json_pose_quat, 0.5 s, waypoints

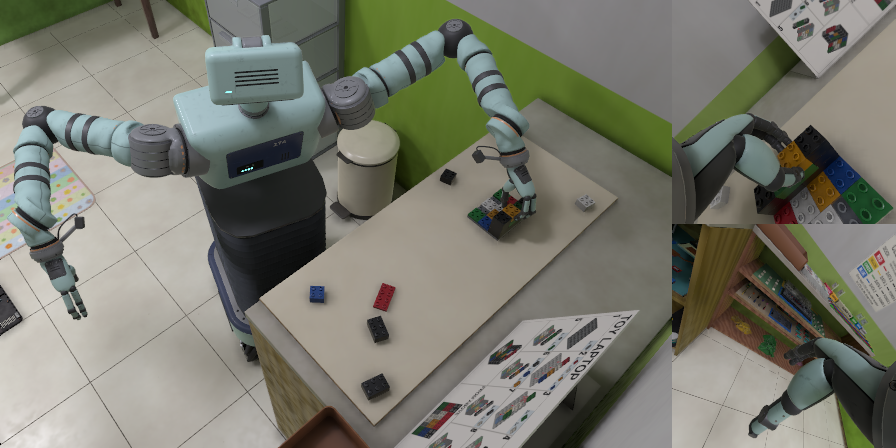R 264 -498 822, 0 0 -100, 100 0 0, 81, tips 13 -10 103, 18 89 104, 3 90 105. L 491 484 893, 5 -11 -99, -97 -24 -2, 29, tips 13 -19 104, 21 -60 105, 5 -60 105. Base. Camera 1049 -216 1892, -55 24 -80, 41 91 0
{"right": {"position": [0.264, -0.498, 0.822], "rotation": [0.003, -0.707, -0.707, 0.000], "gripper": 0.081, "thumb": [0.013, -0.010, 0.103], "index": [0.018, 0.089, 0.104], "middle": [0.003, 0.090, 0.105]}, "left": {"position": [0.491, 0.484, 0.893], "rotation": [0.029, 0.786, -0.615, 0.054], "gripper": 0.029, "thumb": [0.013, -0.019, 0.104], "index": [0.021, -0.060, 0.105], "middle": [0.005, -0.060, 0.105]}, "base": [0.000, 0.000, 0.000]}

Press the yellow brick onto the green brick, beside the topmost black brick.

{"right": {"position": [0.264, -0.498, 0.823]}, "left": {"position": [0.491, 0.484, 0.892], "rotation": [0.030, 0.787, -0.614, 0.054], "gripper": 0.038, "thumb": [0.013, -0.014, 0.104], "index": [0.021, -0.065, 0.105], "middle": [0.005, -0.065, 0.105]}}
